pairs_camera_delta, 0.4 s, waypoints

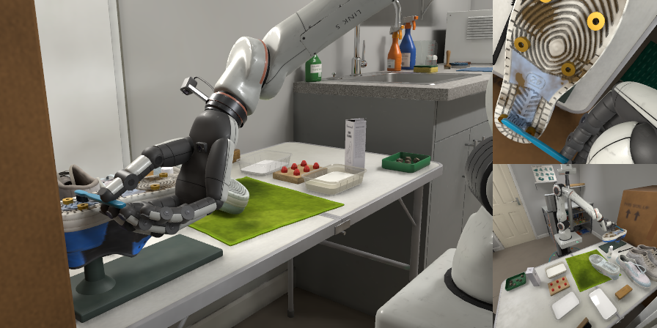R -174 50 642, -76 28 -59, 15 95 26, 0, tips 21 54 176, 30 74 178, 6 75 178, -18 74 173, -39 74 155. Base. Camera 1072, -3 -97 -24

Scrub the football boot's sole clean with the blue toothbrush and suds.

position x=+10 y=+6 z=-6 rotation rx=+1.8 ry=+0.1 rz=+1.3 thumb thumb_x=+0 thumb_y=+42 thumb_z=-20 index index_x=-3 index_y=-29 index_z=-14 middle middle_x=+0 middle_y=-7 middle_z=-3 ring ring_x=+2 ring_y=-9 ring_z=-4 little little_x=+0 little_y=+1 little_z=+0 | base forward=+0 left=+0 turn_left=+0.0
